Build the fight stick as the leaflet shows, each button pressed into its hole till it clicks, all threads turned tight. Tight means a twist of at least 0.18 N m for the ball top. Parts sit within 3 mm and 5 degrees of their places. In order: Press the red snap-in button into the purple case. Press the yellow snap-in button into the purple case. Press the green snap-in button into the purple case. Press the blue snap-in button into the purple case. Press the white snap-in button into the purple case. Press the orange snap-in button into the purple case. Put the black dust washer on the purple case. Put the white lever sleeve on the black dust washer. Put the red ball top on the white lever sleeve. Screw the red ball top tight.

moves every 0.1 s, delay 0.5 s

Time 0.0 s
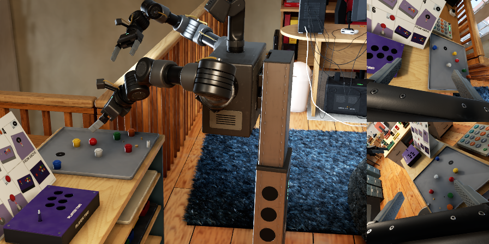C521 R434642819470557423425536556110e512627887 L429655666438565545531468589110e519602594

hold
R500497500 L500497500
R500491500e500491500 L500491500e500491500
R500482500e500482500 L500482500e500482500
R500474500e500475500 L500474500e501475500
R501471500e499473499 L501471500e502474501
R501472500e499475499 L501473500e501475501
R500475500e500476500 L500475500e500476500
R500478500e500477500 L500477500e499477500
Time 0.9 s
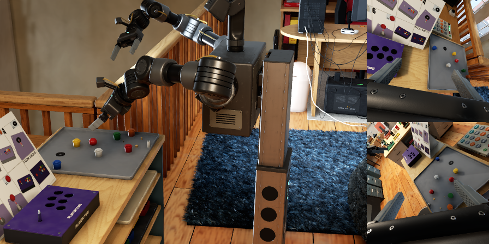C521 R433640819470557423425536556110e512626887 L429653666438565545531468589110e519601594

R500481500e501478501 L499480500e499478499
R500487500e501485501 L500487500e498484498
R500495500
hold
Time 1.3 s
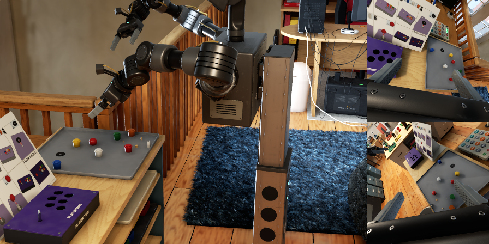C521 R434629819470557423425536556110e511616886 L430642666438565545531468590110e519591594

hold
hold
hold
hold
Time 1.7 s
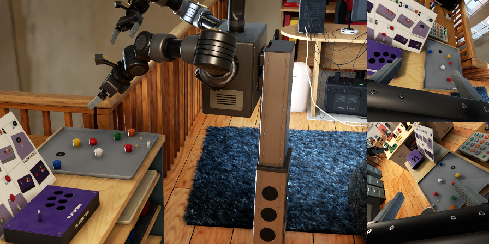C521 R434623819470557423425536556110e512608887 L429636666438565545531468589110e519583594

L500501500
L498504501502500500500
L496508502503500499500e494515494
L495512503505500499500e491523492
L493517505506500499500e488528491
L491521509508500498500e482535491
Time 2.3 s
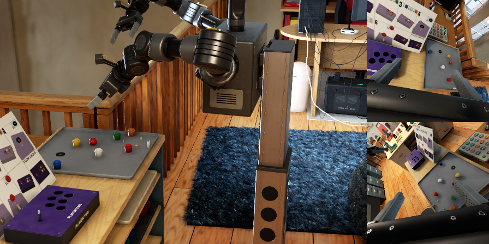C521 R434623819470557423425536556110e512607887 L429636666438565545531468589110e519582594

L490526515509501497500e476542492
L490529522509502497500e471547494
L489533530508504497500e465547498
L490534538507506497500e458548503
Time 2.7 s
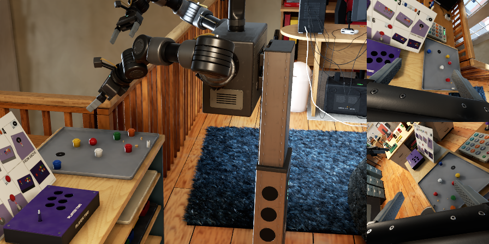C521 R434623819470557423425536556110e512608887 L428639667439564547531464588110e517587592

L491536547505508496500
L494534556504510496500
L498534562501512497500e440537524
L502532566499514498500e439529532
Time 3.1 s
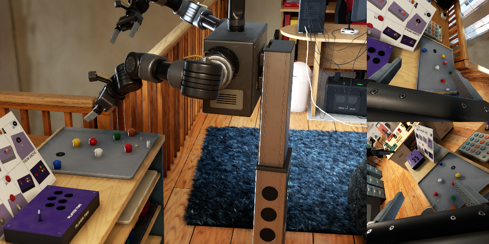C521 R434623819470557423425536556110e512608887 L425648672442560555530454583110e508602589

L505528568496516500500e437517538
L510528568493517501500e437511544
L513525564490518503500e439502550
L514524557488518504500e444493552
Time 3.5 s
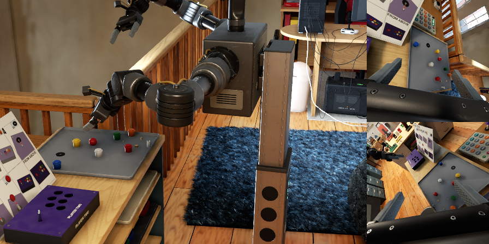C521 R434623818470557424425536556110e512607887 L421662689451558565536446576110e490620593

L514522549487518506500e451486552
L513521541486517508500e457480552
L511519532485515509500e463477551
L508516524485514510500e470474549
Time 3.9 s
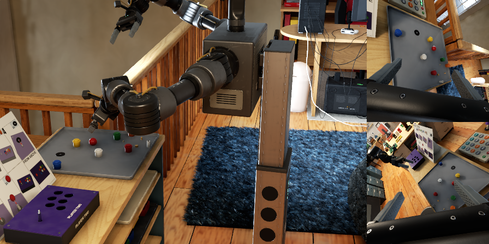C521 R433623819470557424425536556110e512608887 L423674715465561571550448569110e466629607

L504514517485512510500e476473547
L501512512486511510500e482475541
L499509507488509509500e487477535
L498506504491507508500e491480528
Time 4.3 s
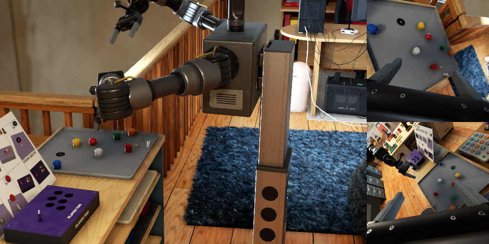C521 R433623819470557423425536556110e512607887 L428683736477571567570464562110e446625627

L498505501493505506500e495483520
L498502500495503504500
hold
hold
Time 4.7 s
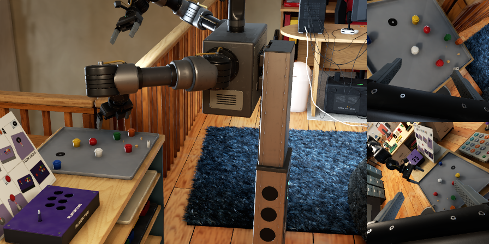C521 R434623819470557423425536556110e512608887 L430689743477580556583486554110e437615645

hold
L503503505500500500460
L506507511500500500460
L510515522500500500460
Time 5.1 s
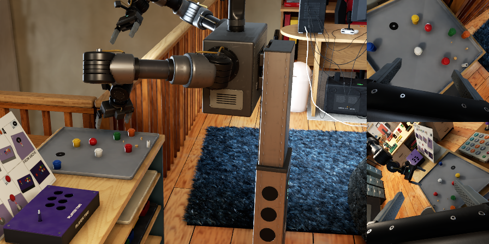C521 R434623819470557423425536556110e512608887 L429691744474583549588499548110e434609654

L514521532500500500460
L519528541500500500463
L520530544e491523557
L519532540e496524552
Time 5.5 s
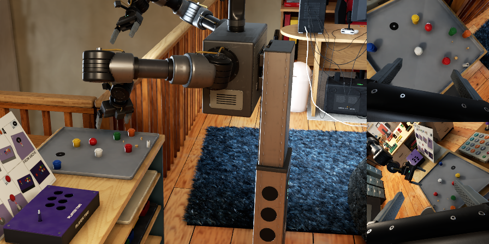C521 R434623818470557423425536556110e512608887 L430691745474583548588500548100e434608655

L516532533
L510527519
L505520508
L501510501
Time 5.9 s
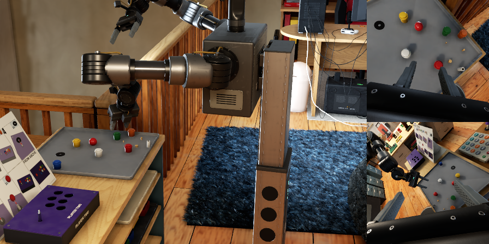C521 R433623819470557423425536556110e512608887 L435700758474584548588500548043e430614669

L500504499
hold
hold
hold
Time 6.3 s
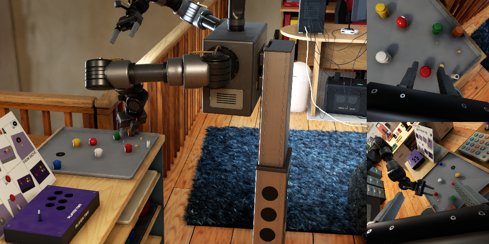C521 R434623819470557423425536556110e512607887 L441711769474584548588500548041e430624686

L500505500500499500489
L500511500
L501518500
L501520500
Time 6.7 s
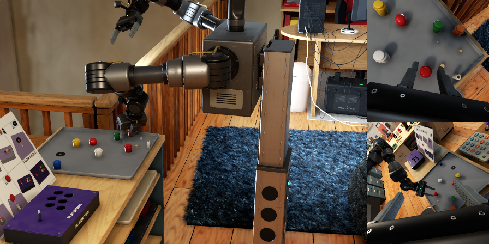C521 R434623819470557423425536556110e512607887 L441713769474583548588500548041e430627686

L500517500
L500512500
hold
hold
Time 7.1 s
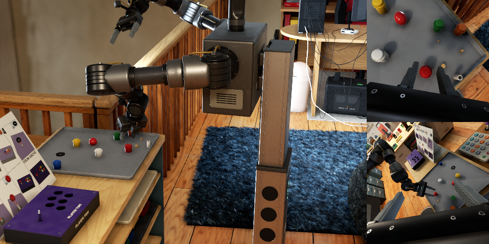C521 R434623819470557423425536556110e512607887 L441716769473584548587500549033e430628686

hold
L500500500500500500470
hold
hold
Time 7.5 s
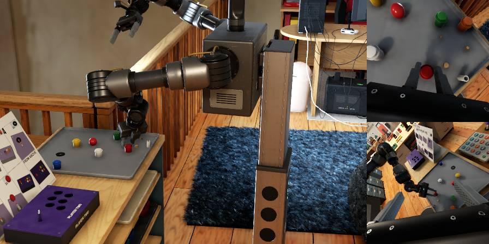C521 R433623819470557423425536556110e512607887 L441722769473584548587500549030e431634686

hold
hold
hold
L500494500
L500485499
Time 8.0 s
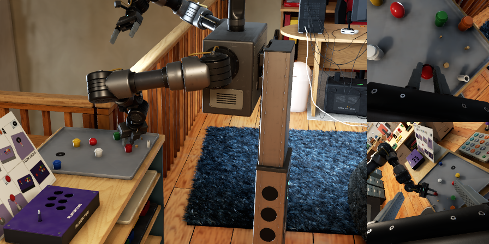C521 R434623819470557423425536556110e512607887 L441722769473583548587500549024e431635686

L498469496
L495459490e497462492
L488455478500498500500e496456479
L482459466500495500500
L475469455500489500500
L471479448500484500500
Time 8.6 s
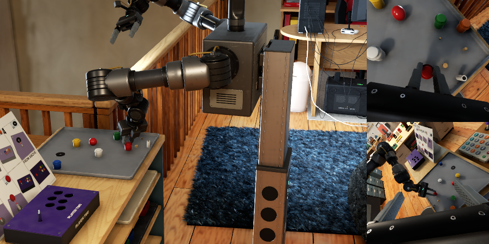C521 R433623819470557423425536556110e512607887 L441718769473583548587500549023e430633686

L470489444500482500500
L469494443500483500500e510492451
L469498443500484500500e513495450
L469500442500485500500
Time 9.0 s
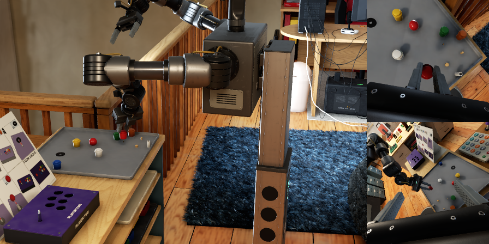C521 R434623819470557423425536556110e512608887 L436702760471583547585500552023e430618678

L471501442500485500500
L472500441499485500500
L474500440499485500500e523499456
L476500440499485500500e526499457
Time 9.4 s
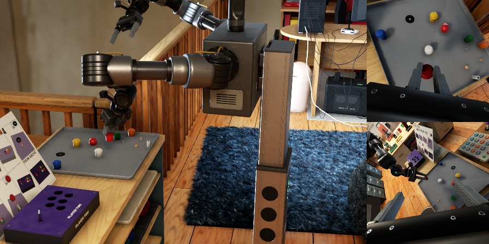C521 R433623819470557423425536556110e512608887 L424698739461583540571500570023e432612659

L478500439500485500500e527501458
L479500439500485500500e528503461
L480500438500486501500e528502464
L481500437500485501500e529505466
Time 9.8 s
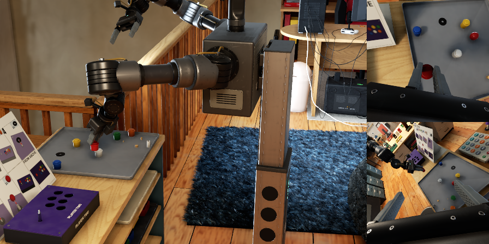C521 R433623818470557423425536556110e512608887 L412698716454583531556500583023e439613640

L483500438500485500500e528504470
L485500437500485500500
L486500436499485500500
L487500436499485500500
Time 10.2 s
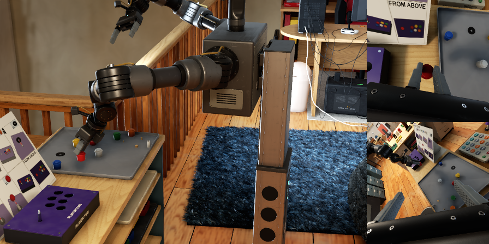C521 R434623819470557423425536556110e512607887 L404698693449583522539499592023e449613623

L487501437500485500500
L487503438500485500500
L489508443500486500500
L490514452499489500500e509504495
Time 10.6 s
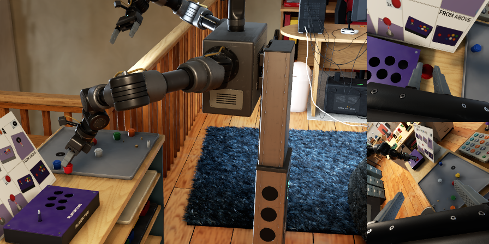C521 R433623819470557423425536556110e512607887 L397698668446583511520499598023e461615611

L494517471e503502499
L497516487
L500511497
hold
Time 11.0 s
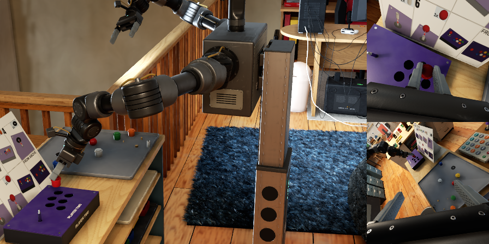C521 R434623819470557423425536556110e512608887 L392699644445583501500499600023e470617603

hold
hold
hold
L499504501
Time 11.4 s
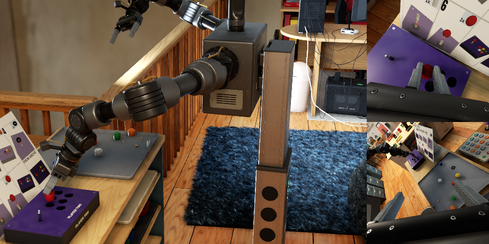C521 R433623819470557423425536556110e512608887 L390705633445584496493500600023e472619602

L498508502
L498510502500499500500
L499510501
L500511501
L501513500
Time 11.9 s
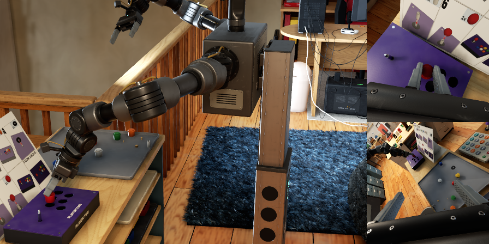C521 R434623819470557423425536556110e512608887 L390706633445583496493500600023e472619602

L500515500
L500515500e499510502
L500514500e499510501
L500511500e499508501
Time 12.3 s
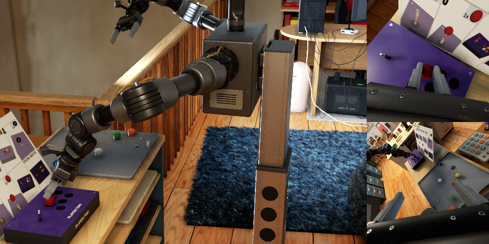C521 R433623819470557423425536556110e512608887 L389709634445583496492500600023e470620603

L500511500e497505503
L500511500501501499500e498502502
L500508500
L500504500
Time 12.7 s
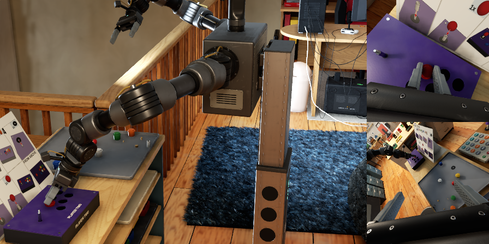C521 R433623819470557423425536556110e512608887 L389714634445583495492500600023e469622604

L500501500
L500497501
hold
hold
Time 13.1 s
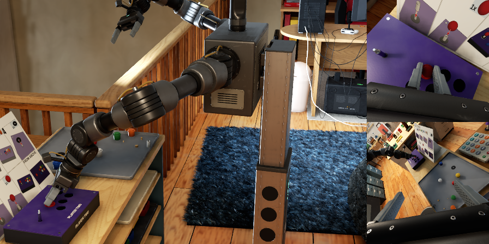C521 R434623819469556423425535556110e512608887 L389714634443582495492500600023e469623604

hold
L500496501500500500510
L500496501500500500507
hold
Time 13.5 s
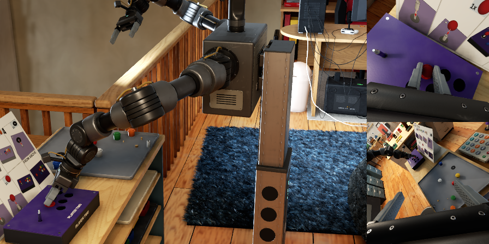C521 R433623819470557423425536556110e512608887 L389714634445583496492500600023e470623603

hold
hold
L500495499
L499487501
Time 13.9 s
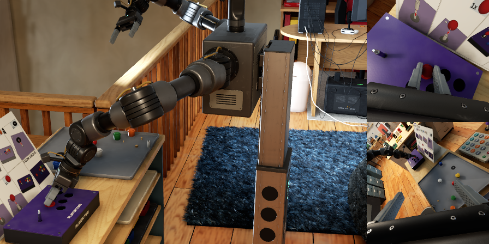C521 R433623818470557423425536556110e512608887 L389714634445584496492500600023e470623604

L496476512
L494471526500501500512
L489475543500505501500
L486485554500509501500
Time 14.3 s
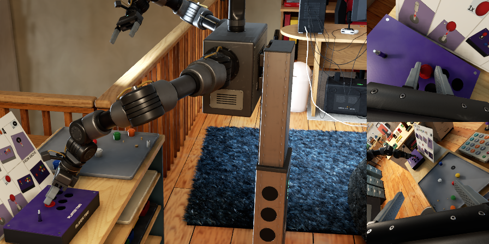C521 R434623819470557423425536556110e512608887 L389713634445583496492500600030e470623603

L484494560500510500500
L484499561500509500500e463495533
L487501562500508500500e463494537
L491502562500507501500
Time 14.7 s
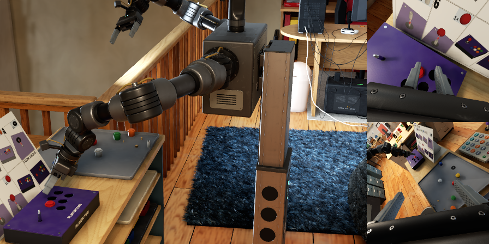C521 R434623818470557423425536556110e511608887 L388704640445583497493500600037e469620604

L494502563500506501500
L496502563500507500500
L497502563500508500500
L498502563501510501500
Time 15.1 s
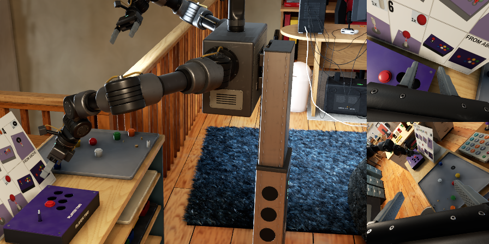C521 R433623819470557423425536556110e512608887 L382702663444583503506500600042e457618614

L499503564501510501500e479503541
L501502563500510501500e479501543
L502501564500510501500e482501545
L502502564500510501500e484502546
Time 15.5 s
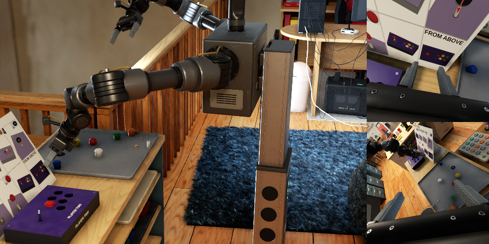C521 R434623819470557423425536556110e512608887 L379703687444583508515500599042e445618629

L503503563500509500500
L503502562500509500500
L504502563501509500500
L504502563501509501500
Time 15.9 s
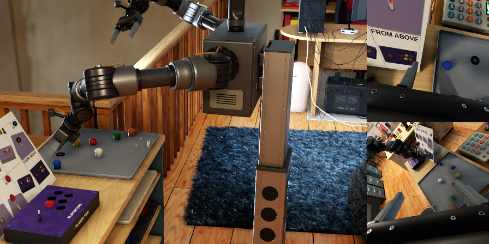C521 R433623819470557423425536556110e512608887 L379704712445582516528500596042e437619645

L504502563500508501500
L504502562500508501500
L503502562500509501500e501503551
L503503562501509501500
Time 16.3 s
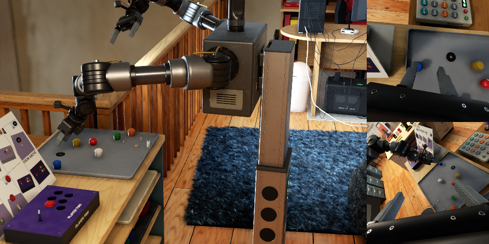C521 R433623819470557423425536556110e512608887 L380705736447582523539500592042e431620663

L503506558501508501500
L504511550500507500500
L502514532
L501515515
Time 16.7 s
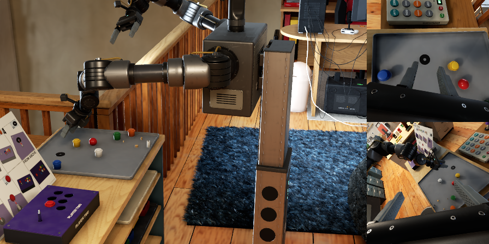C521 R434623819470557423425536556110e512608887 L382706761450581529549500587042e430623683

L500510502
L500504500501500501500
L500500499
hold
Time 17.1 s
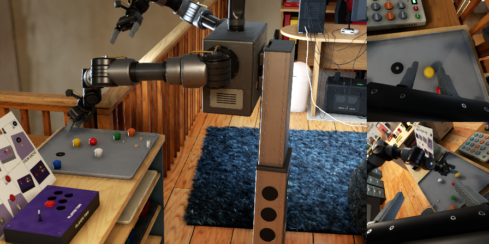C521 R434623819470557423425536556110e512607887 L383709782453581534558500581042e432626702

hold
L501505499500500500488
L502511498
L502518498
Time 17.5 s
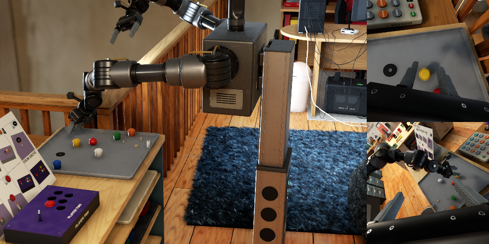C521 R433623819470557423425536556110e512607887 L383712784452581535559500581042e433630706

L502521499
L502519500
L501513500
L501506500
